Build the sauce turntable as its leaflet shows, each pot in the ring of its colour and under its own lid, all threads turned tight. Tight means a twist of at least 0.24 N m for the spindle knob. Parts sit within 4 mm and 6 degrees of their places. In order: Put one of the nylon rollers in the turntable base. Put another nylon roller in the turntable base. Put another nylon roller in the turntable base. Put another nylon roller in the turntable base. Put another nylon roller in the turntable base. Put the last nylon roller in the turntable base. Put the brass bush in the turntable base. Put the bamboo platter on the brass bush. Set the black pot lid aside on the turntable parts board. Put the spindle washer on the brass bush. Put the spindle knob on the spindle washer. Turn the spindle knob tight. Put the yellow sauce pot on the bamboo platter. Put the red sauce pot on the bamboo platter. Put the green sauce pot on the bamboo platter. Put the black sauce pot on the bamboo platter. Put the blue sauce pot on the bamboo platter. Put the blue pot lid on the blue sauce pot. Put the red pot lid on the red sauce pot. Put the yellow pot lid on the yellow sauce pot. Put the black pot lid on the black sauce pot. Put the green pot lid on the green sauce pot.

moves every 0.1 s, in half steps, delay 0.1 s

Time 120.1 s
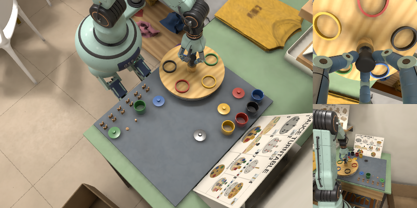C563 R524753428500600500434500575026t500480646i519511645m481511646e460643462

R500504500500548500500
R500504500500592500500m533479474
R500504500500614500500
R500504500500616500500
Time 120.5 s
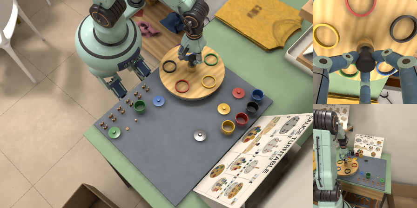C563 R523753428500600500474500596026t500480646i519511645m482511645e460643462

R502504501500616500500
R502504501500616500500
R502504501500618500500
R502504501500616500500
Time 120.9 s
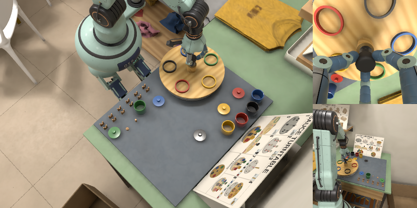C563 R523753428500600499557500582026t500480646i519511645m482511645e460643462

R502504501500618500500
R503504499500616500500
R503504499501616498500
R503504499501616498500
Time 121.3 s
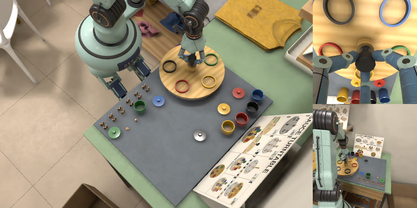C563 R523753428500600500600500507026t500480646i519510645m482511645e460643462

R503504499500614500500
R503504499500616500500i466482475m532478475
R503504499500618500500
R503504499500618500500
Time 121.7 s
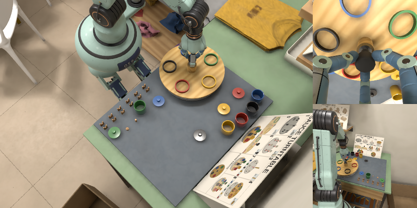C563 R523753428500600500570500428026t500480646i519511645m482511645e460643462

R503504497500616500500
R503504497500616500500
R501504498498616499500
R501504498498618499500i468482476
